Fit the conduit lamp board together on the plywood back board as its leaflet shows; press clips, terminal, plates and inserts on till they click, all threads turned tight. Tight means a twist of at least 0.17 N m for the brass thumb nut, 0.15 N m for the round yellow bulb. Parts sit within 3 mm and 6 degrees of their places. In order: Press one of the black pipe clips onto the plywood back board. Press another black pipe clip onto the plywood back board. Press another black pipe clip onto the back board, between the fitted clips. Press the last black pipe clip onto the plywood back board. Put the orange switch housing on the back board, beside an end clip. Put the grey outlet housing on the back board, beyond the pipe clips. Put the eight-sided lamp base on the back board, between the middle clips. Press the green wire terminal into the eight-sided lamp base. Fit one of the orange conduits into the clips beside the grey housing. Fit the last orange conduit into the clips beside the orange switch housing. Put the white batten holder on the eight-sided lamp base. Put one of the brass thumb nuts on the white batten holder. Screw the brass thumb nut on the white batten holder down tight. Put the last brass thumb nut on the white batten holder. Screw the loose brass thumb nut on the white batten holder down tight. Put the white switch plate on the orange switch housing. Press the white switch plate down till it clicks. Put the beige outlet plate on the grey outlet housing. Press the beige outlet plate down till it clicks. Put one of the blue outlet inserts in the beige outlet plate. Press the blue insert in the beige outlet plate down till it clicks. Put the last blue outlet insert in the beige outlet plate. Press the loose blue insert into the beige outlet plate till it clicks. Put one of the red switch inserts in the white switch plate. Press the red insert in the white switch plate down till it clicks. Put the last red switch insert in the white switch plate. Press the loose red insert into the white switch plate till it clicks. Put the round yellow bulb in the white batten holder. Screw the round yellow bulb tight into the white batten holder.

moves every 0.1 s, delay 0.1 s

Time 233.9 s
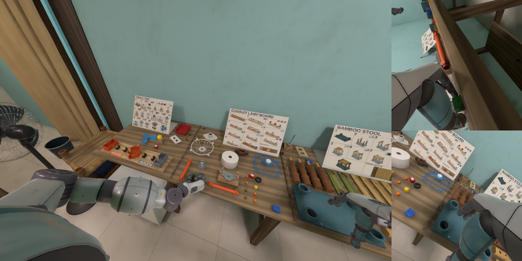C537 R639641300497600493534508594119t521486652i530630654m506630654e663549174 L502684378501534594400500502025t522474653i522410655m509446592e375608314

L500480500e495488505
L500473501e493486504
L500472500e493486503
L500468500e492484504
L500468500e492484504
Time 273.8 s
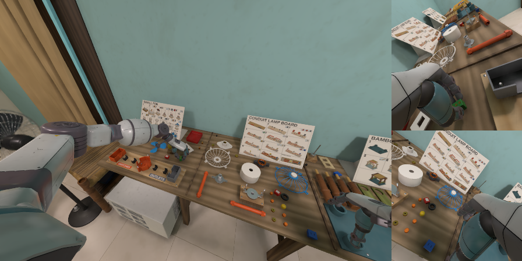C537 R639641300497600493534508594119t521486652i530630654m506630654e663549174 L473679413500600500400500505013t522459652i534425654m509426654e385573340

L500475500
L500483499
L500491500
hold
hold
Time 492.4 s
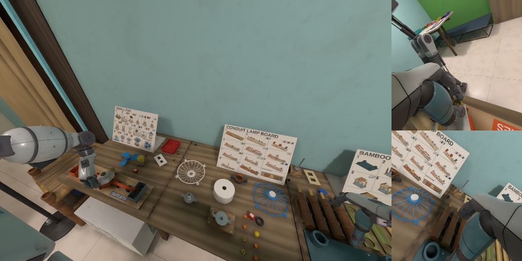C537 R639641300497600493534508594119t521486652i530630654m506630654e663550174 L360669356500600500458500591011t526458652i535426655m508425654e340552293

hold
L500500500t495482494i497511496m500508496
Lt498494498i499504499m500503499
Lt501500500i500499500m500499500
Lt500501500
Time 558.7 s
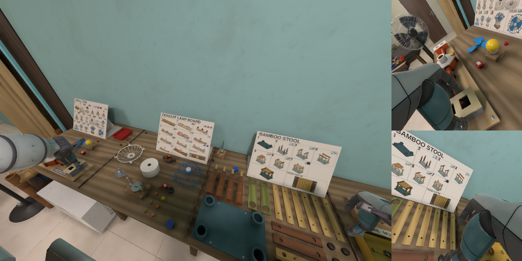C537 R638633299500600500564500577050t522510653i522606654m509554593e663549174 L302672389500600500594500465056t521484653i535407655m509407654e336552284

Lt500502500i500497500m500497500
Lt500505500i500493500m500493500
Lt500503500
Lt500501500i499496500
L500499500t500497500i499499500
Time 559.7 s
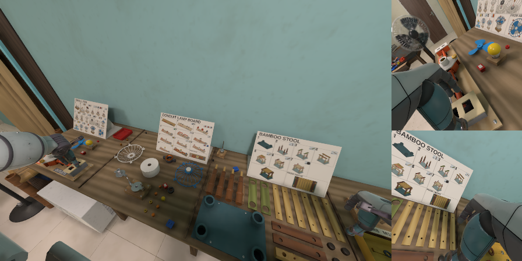C537 R638633299500600500564500577050t522510653i522606654m509554593e663549174 L299668390500600500594500465064t521485653i534400655m509400654e336551285

L486505507
L493508503
L498508500
L499512499t501498500
L499514499
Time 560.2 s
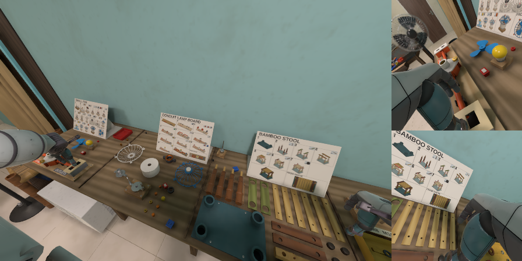C537 R638633299500600500564500577050t522510653i522606654m509554593e663550174 L294669393501600500594499465066t521486653i534400655m509400654e337552288

L498515500t501498500
Lt501498501
hold
hold
L498502500t501497501i500502500m500502500
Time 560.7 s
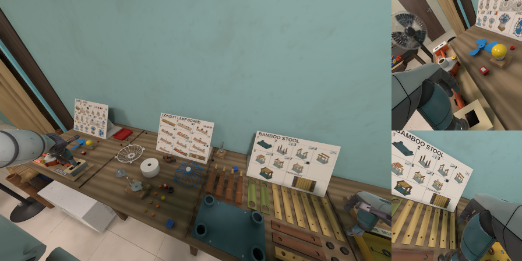C537 R637633299500600500564500577050t522510653i522606654m509554593e662550175 L294670394504600500593496465065t521485653i534400655m509400654e337552290

L500489500t500494500i500505500m500505500
L510475501501502504500t499492500i500508500m500508500
L523467499501505502500t499496500i500505500m500505500
L539477497501506502500t500496500i500505500m500505500
L550491498500505501500t500497500i500504500m500503500
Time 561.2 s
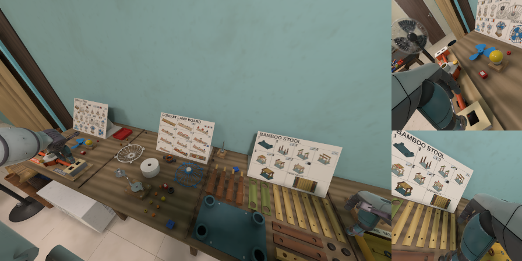C537 R638632299500600500564500577050t522510653i522606654m509554593e664549173 L299661392501600500592499461050t521478653i534407655m509407654e335550280

L555500500499505500500t500498500i500502500m500501500
L555503501499506499500t501487498i499506499m500506499
L555502501499506499500t500498500i500501500m500501500
L554501498499506499500t500493499i500504500m500504500
L555500498500506499500t499505501i501498501m500498501
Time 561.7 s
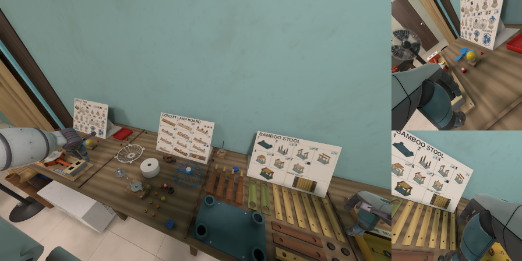C537 R638633299500600500564500577050t522510653i522606654m509554593e663549173 L327659392500600500588501452036t522469653i533413654m509412654e334550277

L555500499500506499500i500498500
L555501499499506500500
L554502499499506500500t500502500m500499500
L554501500499506499500
L554501499499506499500
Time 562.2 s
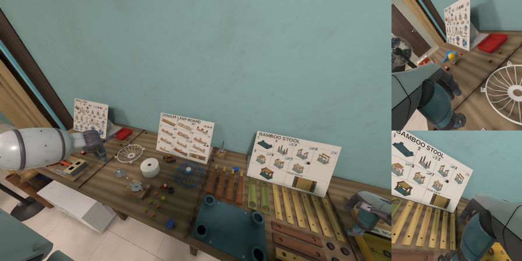C537 R638633299500600500564500577050t522510653i522606654m509554593e663549174 L357659391499600501582501442043t521474653i533410655m509411655e335550283

L554500499500505500500
L555500499500505500500
L555501499499506499500
L554501499499506499500
L554501500500506500500e515501529
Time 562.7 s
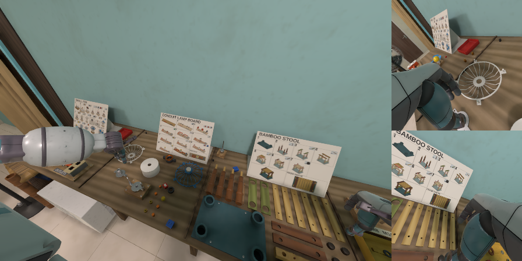C537 R638633299500600500564500577050t522510653i522606654m509554593e663549174 L390659391500600500574500433043t521474653i533410655m509410655e342552297

L555501499500506500500
L555499500499506499500
L554500499499505499500
L554501499500506500500
L554501499500506500500e527502534
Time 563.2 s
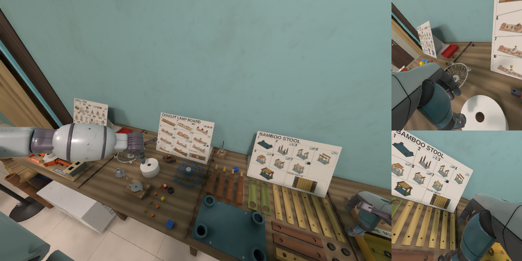C537 R638632299500600500564500577050t522510653i522606654m509554593e663549174 L417658390500600500568500426043t521474653i533410655m509410655e350552310

L554500499499506500500
L555500499500506500500
L555501498500505500500e532505532
L555500499500505499500e534503532
L554500500499506499500e535503530
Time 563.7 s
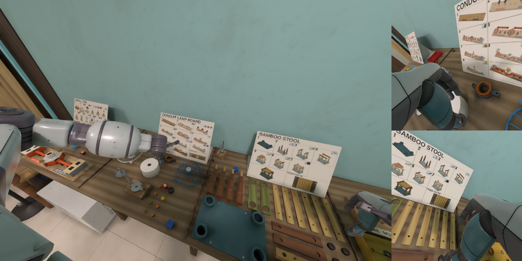C537 R638633299500600500564500577050t522510653i522606654m509554593e663549174 L447659389500600501559501419043t521474653i533410655m509410655e366555329

L554501499499506500500e537505528
L554499500500506500500e539505526
L554500499500506500500e540505525
L554502497500506500500e541506524
L554499499500506499500e542505522
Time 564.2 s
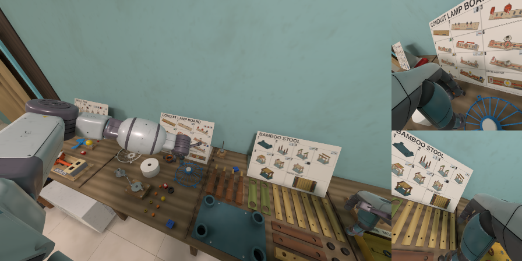C537 R638633299500600500564500577050t522510653i522606654m509554593e663550174 L477659389500600500550500413043t521474653i533410655m509410655e387557344

L554499500500505499500e543505520
L554500499500505500500e544506518
L554500499500506500500e545505516
L554500499500506500500e544504513
L554500498500506499500e545505511
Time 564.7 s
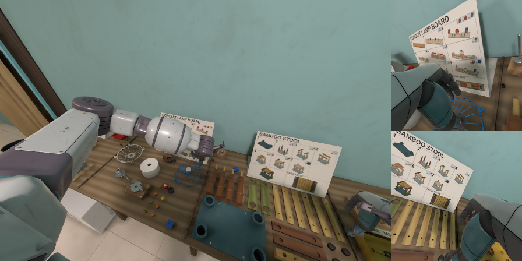C537 R638632299500600500564500577050t522510653i522606654m509554593e663549174 L509658388500600500539500408043t521474653i533410655m509410655e416560356

L555499499501506499500e545505509
L554500499501506500500e546505508
L554500499500506500500e546504506
L554500499500506499500e545505503
L554500499501506499500e544505501
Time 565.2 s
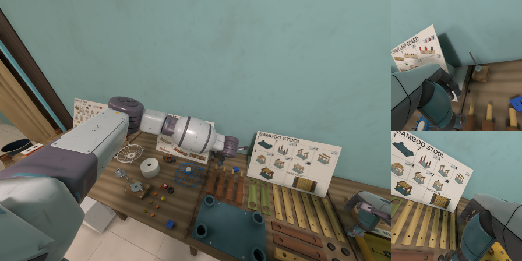C537 R638632299500600500564500577050t522510653i522606654m509554593e663549174 L536659388499600499530500405043t521474653i533410655m509410655e437562360

L552503498501506499500e544506499
L546508498500505500500e540508498
L529514500500503500500e526510497
L511520500501502499500e511512497
L501514501
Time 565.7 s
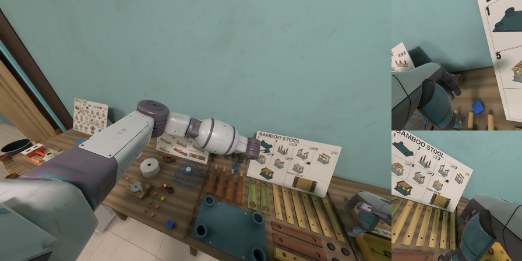C537 R637633299500600500564500577050t522510653i522606654m509554593e663549174 L561662387499600499521499402043t521474653i533410655m509410655e459566359

L498505500
hold
hold
hold
hold
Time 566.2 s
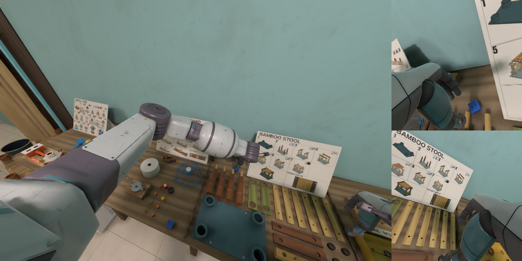C537 R638632299500600500564500577050t522510653i522606654m509554593e663549174 L562666387500600500520500402043t521474653i533410655m509410655e460568359

L506511502
L511521504
L514527504
L514526505e518514494
L509524503e514511495
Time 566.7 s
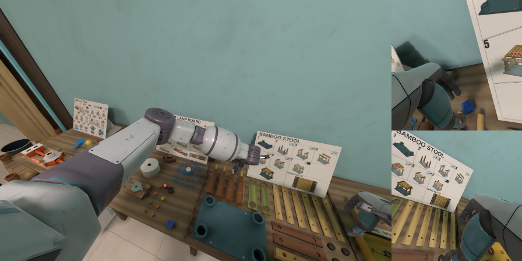C537 R638632299500600500564500577050t522510653i522606654m509554593e663549174 L566673389500600500520500402043t521474653i533410655m509410655e465574357

L503518501
L499511500
hold
hold
hold
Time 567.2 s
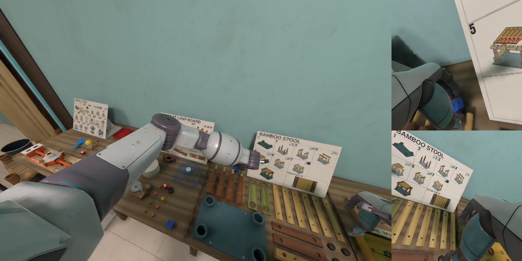C537 R638632299500600500564500577050t522510653i522606654m509554593e663549174 L568681389500600500520500402043t521474653i533410655m509410655e469578355

hold
hold
Lt500496500i500503500m500504500
Lt500494500i500505500m500505500
Lm500505500
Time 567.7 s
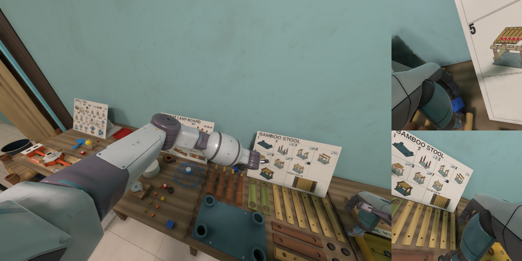C537 R638632299500600500564500577050t522510653i522606654m509554593e663549174 L568681389500600500520500402037t521471653i533413655m509413655e469578355

Lt500495500i500505500m500506500
Lt500496500i500505500m500505500
Lt500496500i500505500m500506500
Lt500501500i500505500m500502500
Lt501494498i500502499m500503498
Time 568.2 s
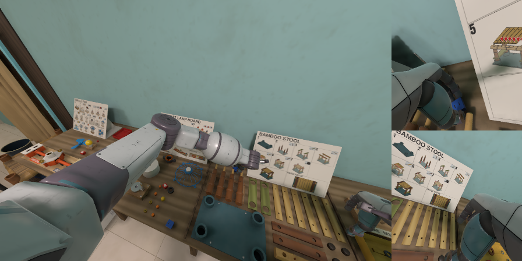C537 R638632299500600500564500577050t522510653i522606654m509554593e663549174 L568681389500600500520500402027t521467654i534419655m509420655e469578355

Lt501486496i499504498m500505497
Lt502479495i499506498m499508497
L501495500t502482495i499508498
L500486500m499509497
L500477500i499509498
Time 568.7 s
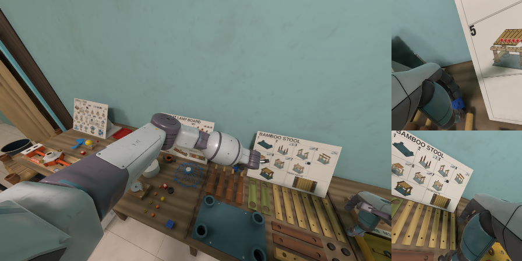C537 R638632298500600500564500577050t522510653i522606654m509554593e663549174 L568680389500600500520500402025t522464653i533418654m509420655e468578355

L500471500e495482505
L500467500e495479505
L500463500e494478505
L500467500e495481504
L500475500e497486503
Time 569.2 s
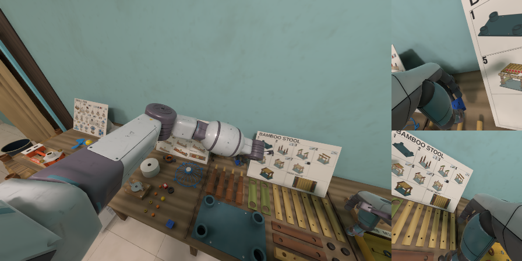C537 R638633299500600500564500577050t522510653i522606654m509554593e663549174 L568661390500600501520501402025t522464653i533419655m509420654e465566359

L500485500
hold
hold
hold
hold
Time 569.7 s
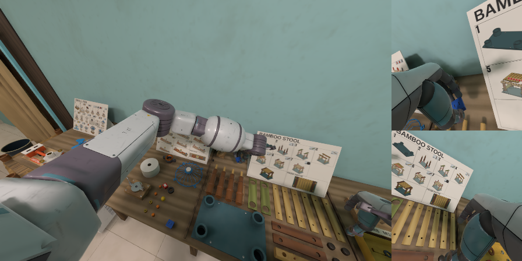C537 R638633299500600500564500577050t522510653i522606654m509554593e663549174 L568657390500600500520500402025t522464653i533419655m509420654e464564359

hold
L500499499
hold
hold
Lt501483496
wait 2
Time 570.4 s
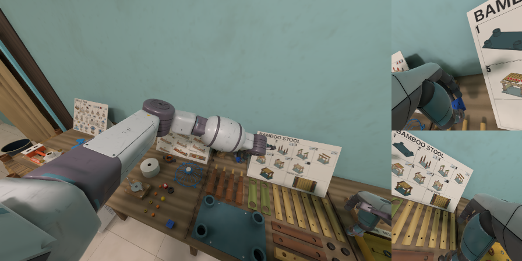C537 R638633299500600500564500577050t522510653i522606654m509554593e663549174 L568657389500600500520500402025t521465653i533419655m509420654e464564359

B495503500
B488509500
B479516500
B471523500
B465528500
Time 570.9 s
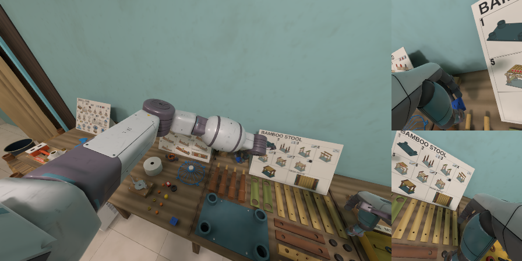C537 R637633299499600500564501577050t522510653i522606654m509554593e662549173 L568657389500600500520500402025t521465653i533419655m509420654e463564358

B460531500
B457533499
B457534499
B458533500
B460530500
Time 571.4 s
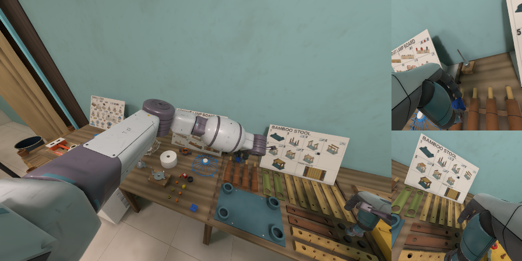C537 R638633299500600500564500577050t522510653i522606654m509554593e666549176 L568657389500600500520500402025t521465653i533419655m509420654e467564361

B464527500
B471523500
B478517500
B486511500
hold
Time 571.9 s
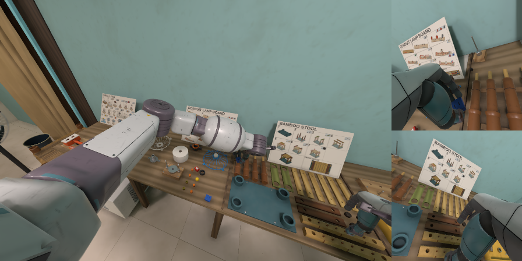C537 R638632299500600500564500577050t522510653i522606654m509554593e665549175 L569656390501600501520500402025t521465653i533419655m509420654e466564360

hold
hold
hold
hold
Lt500483495i499509497
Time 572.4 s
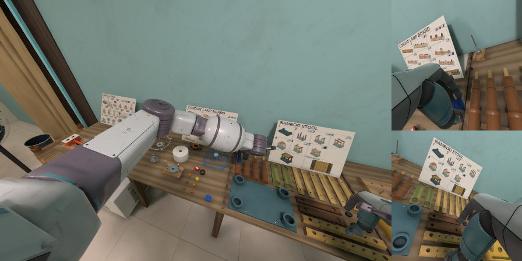C537 R638633299500600500564500577050t522510653i522606654m509554593e663549173 L568657389500600500520500402025t521465653i533419655m509420654e464564359

hold
hold
hold
hold
L498486500500501500500
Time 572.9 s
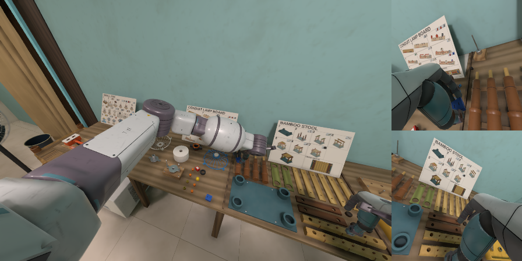C537 R638633299500600500564500577050t522510653i522606654m509554593e663549174 L568657389500600500520500402024t520465653i533420654m509420654e464564359

L493473500500502500500
L480466503500503500500e475477505
L466470505500503500500e461477505
L455480508500504500500e450483503
L448493509499504500500e445490500
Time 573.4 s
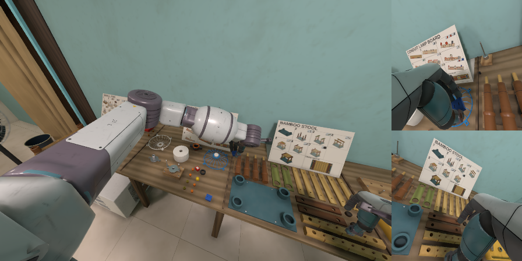C537 R638633299500600500564500577050t522510653i522606654m509554593e663549174 L555642392500600501515501401024t520465653i533420654m509420654e447555361

L444500509499504500500e443493497
L445499509500504500500e444493494
L445499508500503500500e445494491
L445500508499503500500t503483496i499508498e446494488
L445501509499504500500e446494486
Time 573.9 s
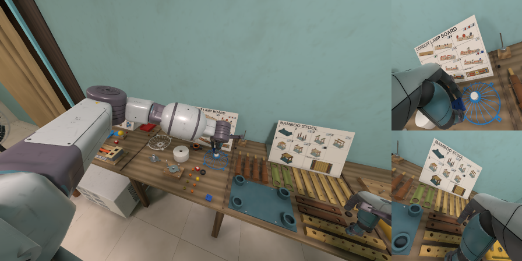C537 R638633299500600500564500577050t522510653i522606654m509554593e663549174 L525642396500600501508501400024t520465653i533420654m509420654e417551357

L446500509500504500500e447495483
L445500509500504500500e448496480
L445499509500503500500e450495477
L445500508500503500500e452496475
L446499508500504500500e452497472
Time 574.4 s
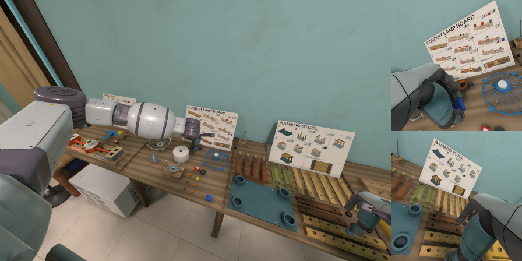C537 R638632299500600500564500577050t522510653i522606654m509554593e663549174 L495642401501600501501501400025t521465653i533419654m509420654e388548345

L445500509499504500500e455497471
L445500509499503500500e458497469
L445500509500503500500e460498468
L445500509500504500500e463498467
L445502508500504501500e465500467
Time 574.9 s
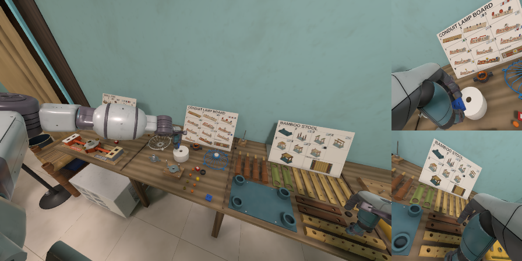C537 R638633299500600500564500577050t522510653i522606654m509554593e663549174 L468642405501600500494500400025t521465653i533419654m509420654e369547332

L445498509501503500500e468499467
L445500508500503500500e471500467
L445500509500504500500e473500467
L445499510500504500500
L445502508500503500500
